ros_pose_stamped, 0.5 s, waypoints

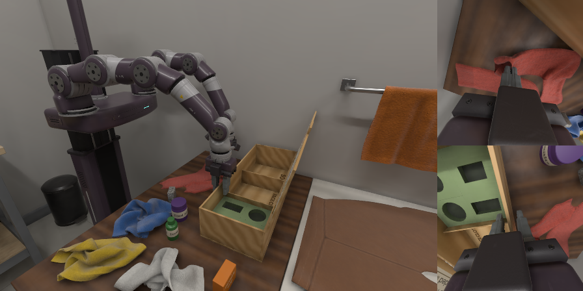R 601 -152 94, 1 1 -100, -99 14 0, 30. L 530 131 47, -2 1 -100, 24 -97 -2, 2. Base. Camera 797 -723 532, -31 86 -41, 94 34 -1
right_pose: {position: {x: 0.6007, y: -0.1517, z: 0.0938}, orientation: {x: -0.654, y: 0.756, z: 0.002, w: 0.005}}
right_gripper: {position: 0.0295}
left_pose: {position: {x: 0.5304, y: 0.1308, z: 0.0473}, orientation: {x: -0.993, y: -0.119, z: 0.009, w: 0.008}}
left_gripper: {position: 0.0023}
base: {forward: 0.0000, left: 0.0000, turn_left: 0.000}

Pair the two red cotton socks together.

right_pose: {position: {x: 0.6006, y: -0.1509, z: 0.0931}, orientation: {x: -0.655, y: 0.756, z: -0.001, w: 0.000}}
right_gripper: {position: 0.0005}
left_pose: {position: {x: 0.5303, y: 0.1311, z: 0.0472}, orientation: {x: -0.993, y: -0.119, z: 0.009, w: 0.008}}
left_gripper: {position: 0.0000}
